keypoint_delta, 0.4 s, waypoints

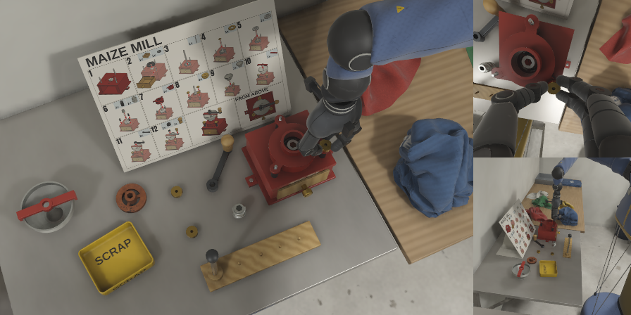R 172 1072 492, -1 100 -1, 85 1 53, 13, tips 0 -19 176, 15 17 177, -15 18 177. Base. Camera 1213, -1 92 40, 100 1 0

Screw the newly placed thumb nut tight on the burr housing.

R499500502511499522493499477t500512495i500494498m500491497 B500500500
